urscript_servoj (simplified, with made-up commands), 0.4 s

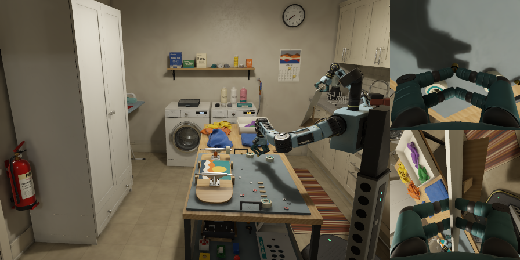R joints 118 67 -70 80 -85 111 -1, 483 -418 410, 42 13 -90, -86 -27 -43, 0, tips 19 -7 107, 19 5 107, -19 6 107, -19 -7 108. L joints 57 58 -55 100 73 -99 -138, 484 307 58, 1 1 -100, 99 13 1, 2, tips 19 8 109, 19 -10 110, -19 -6 107, -19 6 107. Torso joints 689. Base. Camera -633 1809 738, 74 -62 -26, -65 -76 -1
right: servoj([2.0570, 1.1691, -1.2208, 1.3912, -1.4902, 1.9342, -0.0096])
right: rq_move(255)
right: set_thumb([0.019, -0.007, 0.107])
right: set_index([0.019, 0.005, 0.107])
right: set_middle([-0.019, 0.006, 0.107])
right: set_ring([-0.019, -0.007, 0.108])
left: servoj([0.9935, 1.0131, -0.9568, 1.7391, 1.2823, -1.7225, -2.4013])
left: rq_move(250)
left: set_thumb([0.019, 0.008, 0.109])
left: set_index([0.019, -0.010, 0.110])
left: set_middle([-0.019, -0.006, 0.107])
left: set_ring([-0.019, 0.006, 0.107])
set_torso([0.689])
set_base([0.000, 0.000, 0.0000])

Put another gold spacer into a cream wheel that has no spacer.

right: servoj([2.0581, 1.1703, -1.2193, 1.3927, -1.4894, 1.9335, -0.0087])
right: set_thumb([0.019, 0.002, 0.099])
right: set_index([0.019, -0.007, 0.097])
right: set_middle([-0.019, -0.008, 0.096])
right: set_ring([-0.019, 0.009, 0.089])
left: servoj([1.0164, 0.9227, -0.9595, 1.9046, 1.3052, -1.8160, -2.1668])
left: rq_move(255)
left: set_thumb([0.019, 0.003, 0.105])
left: set_index([0.019, -0.001, 0.103])
left: set_middle([-0.019, 0.000, 0.103])
left: set_ring([-0.019, 0.000, 0.103])
set_base([0.000, 0.000, 0.0003])
